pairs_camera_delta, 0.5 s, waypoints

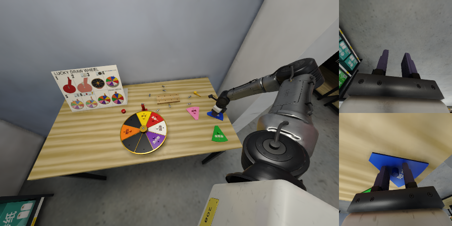R 352 0 863, 0 55 84, 75 -55 37, 34. L -351 498 333, 0 55 83, 100 6 -3, 34. Base. Head -56 57. Camera 739, 0 -55 -83

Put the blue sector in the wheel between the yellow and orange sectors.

R: position x=+0 y=+0 z=+0 grip=-24 | base forward=+0 left=+0 turn_left=+0.0
